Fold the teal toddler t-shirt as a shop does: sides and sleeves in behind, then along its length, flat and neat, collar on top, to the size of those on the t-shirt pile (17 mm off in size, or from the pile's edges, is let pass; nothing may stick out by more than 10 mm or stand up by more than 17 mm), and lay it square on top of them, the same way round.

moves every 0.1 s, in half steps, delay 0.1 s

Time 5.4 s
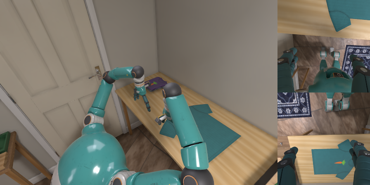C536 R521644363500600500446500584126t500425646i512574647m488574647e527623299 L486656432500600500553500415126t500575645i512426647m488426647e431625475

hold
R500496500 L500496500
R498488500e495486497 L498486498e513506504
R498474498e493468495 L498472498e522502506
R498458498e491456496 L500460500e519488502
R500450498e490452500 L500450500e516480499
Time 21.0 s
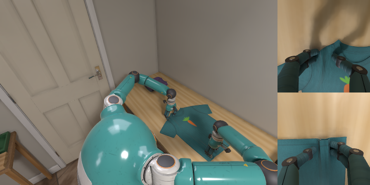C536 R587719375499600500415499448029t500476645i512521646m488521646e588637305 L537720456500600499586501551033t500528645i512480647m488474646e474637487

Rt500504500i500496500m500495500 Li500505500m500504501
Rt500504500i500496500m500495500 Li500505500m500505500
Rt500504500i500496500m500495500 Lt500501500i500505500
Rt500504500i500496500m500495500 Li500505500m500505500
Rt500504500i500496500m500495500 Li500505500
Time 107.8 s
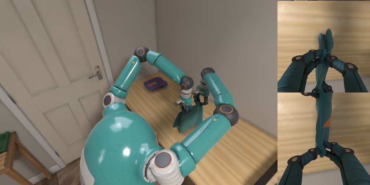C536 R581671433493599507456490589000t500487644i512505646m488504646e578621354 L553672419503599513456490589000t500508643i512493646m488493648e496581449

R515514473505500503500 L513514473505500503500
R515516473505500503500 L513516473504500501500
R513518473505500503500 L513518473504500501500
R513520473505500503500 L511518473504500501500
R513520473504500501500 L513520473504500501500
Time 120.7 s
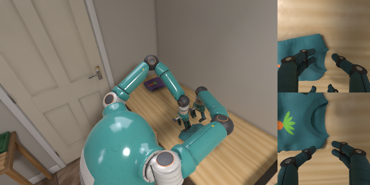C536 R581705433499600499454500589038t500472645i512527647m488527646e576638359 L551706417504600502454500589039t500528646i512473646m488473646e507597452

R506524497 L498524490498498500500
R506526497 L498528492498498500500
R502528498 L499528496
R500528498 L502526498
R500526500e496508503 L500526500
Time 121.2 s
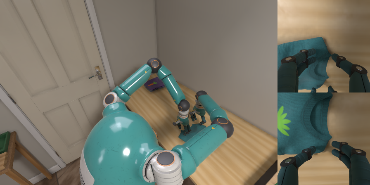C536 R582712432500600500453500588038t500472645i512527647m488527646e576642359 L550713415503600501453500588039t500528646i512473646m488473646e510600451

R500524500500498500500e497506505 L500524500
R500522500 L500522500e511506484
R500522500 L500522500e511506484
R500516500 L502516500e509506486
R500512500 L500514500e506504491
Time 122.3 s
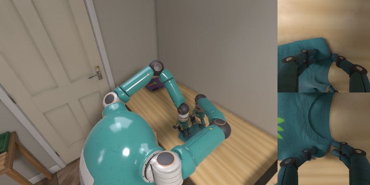C536 R582718432501600499452501588038t500472645i512527647m488527646e575645360 L551719415504600500453502588037t500528646i512475646m488474646e513603447

Rt500504501i500495500 Li500504501m500503501
Ri500495500m500495500 Lt500495500m500504501
Rt500499500i500495500m500494500 L497514505t500495500i500505500m500504500
Ri500495500m500494500 Lt500495500i500505500m500504500
Ri500495500m500494500 Lt500495500m500504500
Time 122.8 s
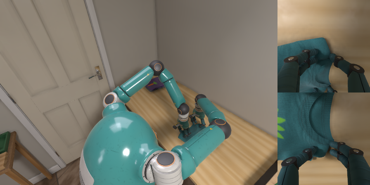C536 R582718432501600499452501588031t500473645i512521647m488521647e575645360 L551719414505600500453502588026t500521646i512479646m488478646e513603447

Ri500495500m500494500 Lt500495500i500505500
Ri500495500m500494500 Lt500495500m500503501
Rt500499501i500495500m500494500 Lt500495500i500504501m500503501
Ri500495500m500494500 Lt500495500i500501501m500498501
Ri500494500m500494500 Lt500495500i500499501
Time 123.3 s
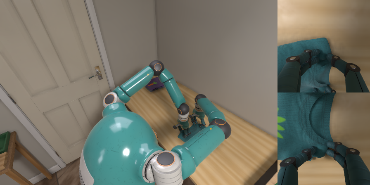C536 R582718432501600499452501588024t500472645i512514647m488512647e575645360 L551719414505600500453502588015t500514646i512482646m488481646e513603447

Ri500494500m500494500 Lt500495500
Ri500494500m500494500 Lt500495500i500499500
Ri500494500m500494500 Lt500495500
Ri500494499m500494499 Lt500495500
Ri500494499m500494499 Lt500495500i500499501
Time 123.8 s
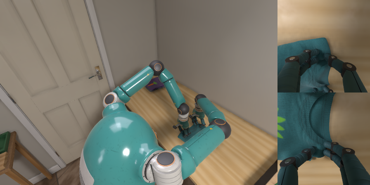C536 R582718432501600499452501588017t500472645i512507647m488505647e575645360 L551719414505600500453502588010t500508646i512481646m488479646e513603447

Ri500494499 Lt500494500
Rt500505499i500496498m500495498 Lt500494497i500504500m500503500
Rt500518495i500489494m500488493 Lt500484490i500513496m500513496
Rt500528489i500482489m500481488 Lt500475483i500522492m500522493
Rt500528488i500482489m500481488 Lt500477483i500522491m500522492
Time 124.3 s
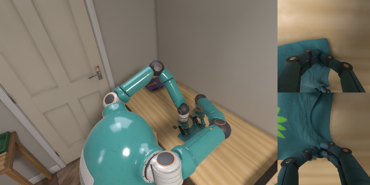C536 R582719432500600499452501588000t500482643i512495642m488495643e575645360 L551720415504600501453501588000t500493640i512487644m488488643e514603447

Ri500485492m500483490 Lt500484488i500517493m500515494
Lt500486491i500513495m500512496
Rt500522490 Lm500510496
Li500513495
Lt500487490i500514494m500512495
hold
Lt500487490i500515494
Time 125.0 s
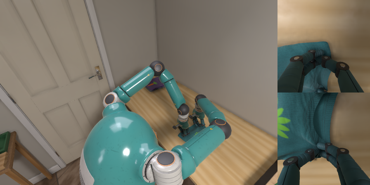C536 R582719432500600500452500588000t500482643i512492642m488495643e575645360 L550720415503600501453500588000t500488638i512493643m488494642e514603447

Lm500512495
hold
Li500515493
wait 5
R500502500 L500498500
R500496500 L500492500
R500488502t500523489 L500484502
R500480502i500487492 L500478500
R500476500 L500476500
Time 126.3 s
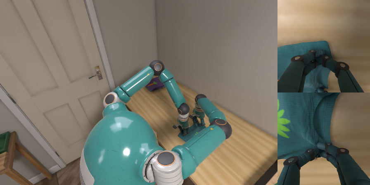C536 R582717432500600500452500588000t500483643i512492642m488495644e576644360 L550718415503600501453500588000t500489639i512494643m488495642e513602447

R500476498 L500478500
R500480500 L500482500
R500486502t500523489 L500486498
R500492500 L500492500t500490490
hold
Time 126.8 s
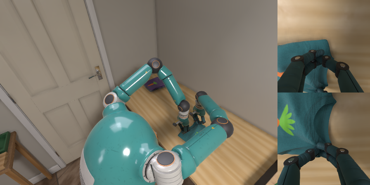C536 R582712432500600500452500588000t500483643i512491642m488495644e576641359 L550713415503600501453500588000t500489639i512494643m488495642e511599448

hold
Lt500494495i500510496m500507497
R500502500 Lt500499498i500505498m500502499
Lt500505502i500500501m500497502
Lt500510504i500495502m500492503
R500502500 Lt500512505i500492503m500490504
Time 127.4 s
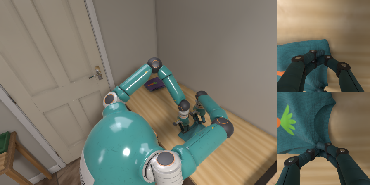C536 R582711432500600500452500588000t500483643i512492642m488496644e576641359 L550712415503600501453500588000t500492638i512495643m488496643e511598448

hold
Lt500511505m500490504
Lm500490503
Lt500511505m500490503
Li500493503m500490503
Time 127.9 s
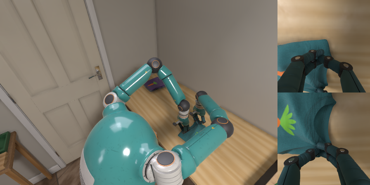C536 R582711432500600500452500588000t500483643i512492642m488496644e576641359 L550712415503600501453500588000t500494638i512493644m488494644e511598448

Lt500512505
Lt500508503
Lt500494497i500505498m500505498
Lt500503502i500504500m500503501
hold
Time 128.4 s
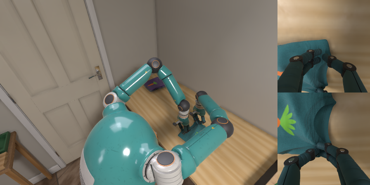C536 R582711432500600500452500588000t500483643i512492642m488496644e576641359 L550712415503600501453500588000t500502642i512489646m488487646e511599448

Lt500505503i500502501m500502501
Li500504500m500505500
Li500504500m500506500
Lt500499501i500504500m500505500
Lt500494497i500506497m500506497
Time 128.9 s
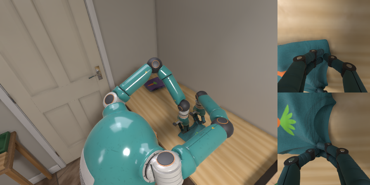C536 R582711432500600500452500588000t500483643i512492642m488496644e576641359 L550712415503600501453500588000t500507645i512494647m488492647e511599448

Lt500482490i500515492m500514492
Lt500473482i500522487m500521487
Lt500478487i500519490m500518491
Lt500486492i500512494m500511495
Lt500494496i500506497m500506498
Lt500500499i500501500m500501500
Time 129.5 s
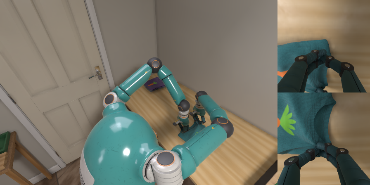C536 R582711432500600500452500588000t500483643i512492642m488496644e576641359 L550712415503600501453500588000t500501642i512498645m488497645e511599448

Lt500504501i500498501m500497501
Lt500503501i500498501
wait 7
Lm500501500
hold
hold
hold
hold
Lm500501500
hold
hold
hold
hold
hold
hold
L499502496t500501500
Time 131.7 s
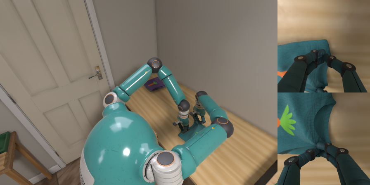C536 R582711432500600500452500588000t500483643i512492642m488496644e576641359 L550712415503600501453500588000t500504643i512496646m488495646e511599448

L499502494t500508501i500492501m500494500
L498502492t500518502i500482502m500485501
L498502492t500523502i500477501m500480501
L498502492m500483501
L498502492
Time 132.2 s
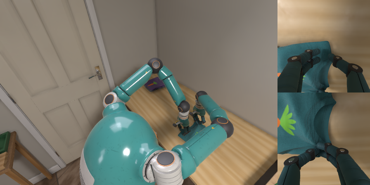C536 R582711432500600500452500588000t500483643i512492642m488496644e576641359 L550713413503600502453500588025t500522645i512479647m488481647e511599447

L498502492t500503500i500496500
L499504494500502500500
L499504494
L498502492t500499500i500501499
L498502492
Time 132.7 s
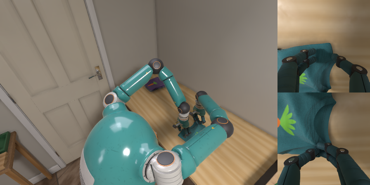C536 R582711432500600500452500588000t500483643i512492642m488496644e576641359 L550714411503600502454500589037t500528645i512473647m488474647e512599446

L498502492
L498502492e505498485
L499504494e505496483
L500510498e506500487
L502514498e508504486
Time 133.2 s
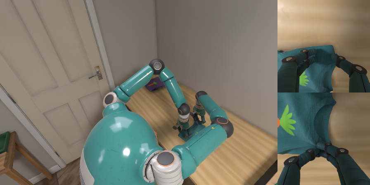C536 R582712432500600500452500588000t500483643i512492642m488496644e576641359 L549715410503600502454500589036t500527645i512474646m488474647e513598443

L500516500e508504486
R500502500 L500518500e508506488
L500516500e508508488
L500514500m500500499e506506491
L498512500e505508495
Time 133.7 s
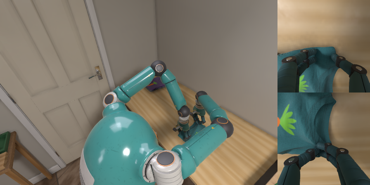C536 R582712432500600500452500588000t500483643i512492642m488496644e576642359 L550719409504600501454501589035t500527645i512474646m488475646e515600439

L498512500m500498500e505504493
Li500499501m500498501
hold
Lm500497502
hold
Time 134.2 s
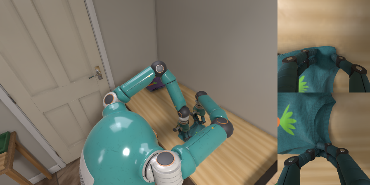C536 R582712432500600500452500588000t500483643i512492642m488496644e576641359 L550719409504600501454501589035t500527645i512475646m488476645e516600438

Li500498501m500496503
Lt500496500i500503501m500500502
L496510503t500495500i500504501m500502502
Lt500495500i500505500m500503501
Lt500495500i500506500m500503501
Lt500495500i500506500m500503501
Lt500495500m500503501
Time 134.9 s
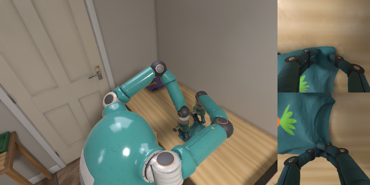C536 R582712432500600500452500588000t500483643i512492642m488496644e576641359 L550719409505600500454502589027t500522645i512479647m488478646e516600438

Lt500495500i500506500m500498501
Lt500495500i500506500
Lt500495500i500506500
Lt500494500i500506500
Lt500494500i500501500
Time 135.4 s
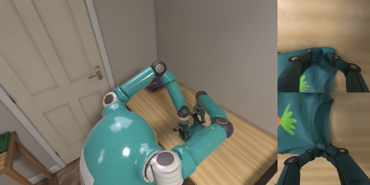C536 R582712432500600500452500588000t500483643i512492642m488496644e576641359 L550719409504600501454502589018t500516646i512484647m488478646e516600438

Lt500494499i500501499
Lt500493499
Lt500493499
Li500501500
Lt500494500
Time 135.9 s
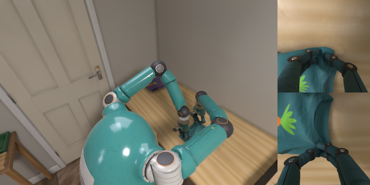C536 R582712432500600500452500588000t500483643i512492642m488496644e576641359 L550719409504600501454501589012t500510646i512483647m488477646e516600438

Lt500494500i500501500
Lt500493499m500499501
Lt500492496i500506498m500504500
Lt500482489i500516494m500514497
Lt500473482i500524490m500522493
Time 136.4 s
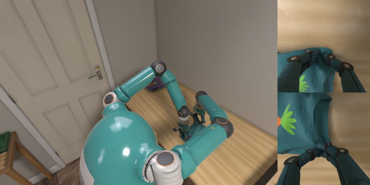C536 R582712432500600500452500588000t500483643i512492642m488496644e576641359 L550719409504600501454501589008t500505646i512482647m488477646e516599438

Lt500474482i500524490m500523492
Lt500476483
Lm500519493
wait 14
R500500500500498500500 L496498503
R502500500500496500500 L496484501
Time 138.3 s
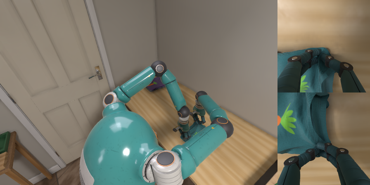C536 R582712432500600500452500588000t500483643i512492642m488496644e576641359 L550719409504600501454501589000t500500643i512485646m488481645e516600438

R502500498 L498476498502502502500
R501498496 L499472496m500518493
R501494496 L501470496i500523490
R501486496 L501466496
R501474494 L501464494500500498500t500477484
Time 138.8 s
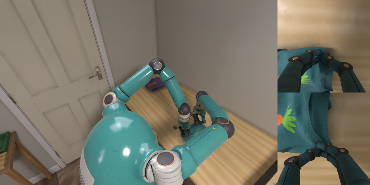C536 R582710431500600500451500587000t500483643i512492642m488496644e577641358 L550712409503600502454500589000t500499643i512486646m488483645e513596439

R501464494 L501462494
R501458494 L499458494
R502458491 L499456494
R502454491e506470489 L500454492502502498500
R500452492500502500500e504466491 L500454492
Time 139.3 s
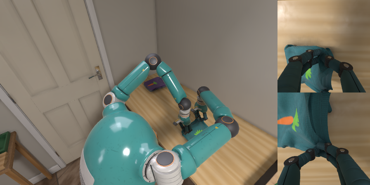C536 R582700429500600500451500587000t500483643i512492642m488496644e578636355 L550701407505600502455500589000t500499643i512486646m488483645e508589440

R502450489 L500450490
R500450490500502498500 L500448490502500498500
R502448489502502498500 L500448490
R502446487502500498500 L500446488502502498500
R502446487501500496500 L500446488502502498500
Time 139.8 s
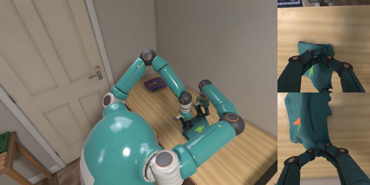C536 R583685426502600501452500588000t500483643i512492642m488496644e580627352 L550686404507600503455500589000t500499643i512486646m488483645e502581440

R500446488501502496500 L500444488502502498500
R502444487503502495500 L500444490501502496500
R501444485e500466482 L500444488
R501442485501502496500e497462486 L498444488502502498500
R500444488501502494500e497468484 L500442488503502495500
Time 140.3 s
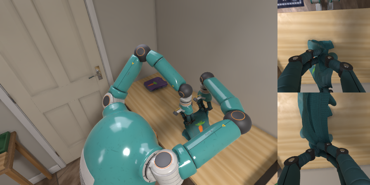C536 R583668422506600503453500588000t500483643i512491642m488496644e580617346 L550669401510599505457500590000t500499643i512486646m488483645e494573439

R500444490503502495500e497470486 L498444490
R500444490503502495500e496468489 L498444490502500498500
R500444490 L498444492501502496500
R500446490501500496500 L498446492501502496500e482492510
R498446492501500496500 L497446493501502496500e489498516
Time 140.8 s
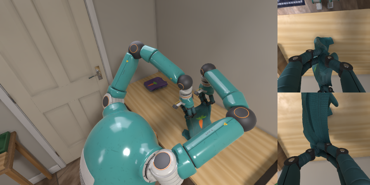C536 R583653419511599506454500589000t500483643i512491642m488496644e579609343 L550654398514599506458500591000t500499643i512486646m488483645e488569439

R498448492501502496500 L497450493e493502518
R500450492503502495500 L498450492502500498500e495504515
R500452490503502495500 L498452492503500495500e497506515
R498452492503502495500 L497452493503502495500e499506515
R497454494501502494500 L497454494e500504512
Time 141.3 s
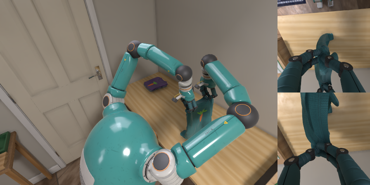C536 R583639417515599508456499590000t500483643i512491642m488496644e577602341 L549640396518598508460500592000t500499643i512486646m488483645e486570444

R499458494501500494500 L497458496502500498500e500504510
R499462494501500496500 L497460496501502496500e497500505
R499464494502502498500 L497464494501502496500e499502504
R499464494501502496500 L497466494e503504504
R499470496501500496500 L499470496502500498500e502502502
